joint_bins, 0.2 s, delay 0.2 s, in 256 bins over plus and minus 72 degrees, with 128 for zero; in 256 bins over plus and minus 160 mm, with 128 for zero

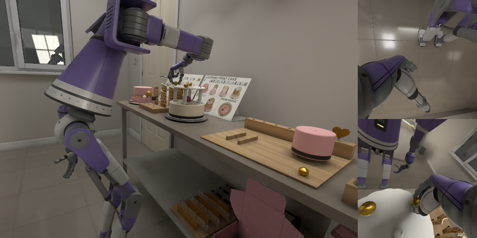R joints 105 5 -81 68 117 -88 -79, 435 102 1016, 0 0 -100, -79 62 0, 20, tips 15 29 124, 24 64 126, 6 64 126, -10 40 66. L joints -20 18 -4 51 67 -42 -14, -192 225 534, -69 -61 -40, -40 -14 90, 96, tips 15 12 123, 21 -106 124, 4 -106 125, -13 -107 122. Torso joints 461. Base. Camera -232 -890 1079, 56 79 -24, 82 -57 6

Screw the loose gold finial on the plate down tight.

129 142 125 151 119 155 171 4 127 123 131 128 130 129 128 130 129 128 128 127 128 128 128 129 128 128 129 255 128 128 128 128 128 128 128 128 128 128 128 128 127 128 128 128
